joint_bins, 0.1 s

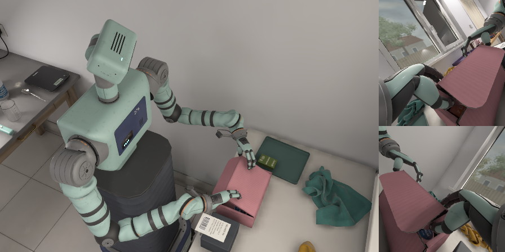R joints 16 13 -36 102 29 -35 21, 449 47 106, 31 52 -80, 71 42 56, 42, tips 12 13 104, 18 68 105, 3 68 105. L joints 2 15 10 104 93 -69 -27, 449 216 107, 31 -52 -80, -71 43 -56, 44, tips 11 -10 104, 18 -67 105, 3 -67 105. Torso joints 302. Base. Camera 614 -583 1251, -31 59 -75, 90 44 -3

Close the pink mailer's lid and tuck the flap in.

129 129 129 130 130 125 129 130 128 128 128 127 129 128 128 128 128 128 130 128 129 129 127 130 131 128 128 128 128 128 128 128 128 128 128 128 128 128
